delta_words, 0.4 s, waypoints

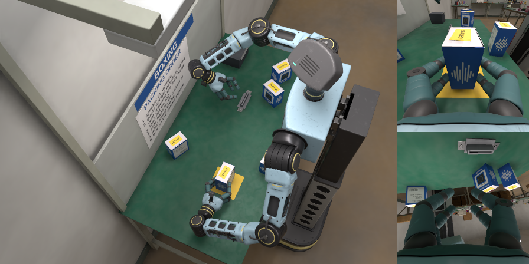R 39 1510 1008, 69 71 -10, 30 -16 94, 29, tips 19 -23 132, 19 22 131, -19 23 131, -19 -23 131. L -26 1614 607, 42 26 87, 90 0 -43, 47, tips 19 32 131, 19 -32 131, -19 -32 131, -19 32 131. Base. Camera 1690, -7 88 47, 100 8 0

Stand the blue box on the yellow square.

R right 0 open 1t500500500i500500500m500500500r500500500 L right 1 down 17 away 1 tipaway 1 ccw 1 close 15t500493499i500513498m500514497r500486497 B500500500
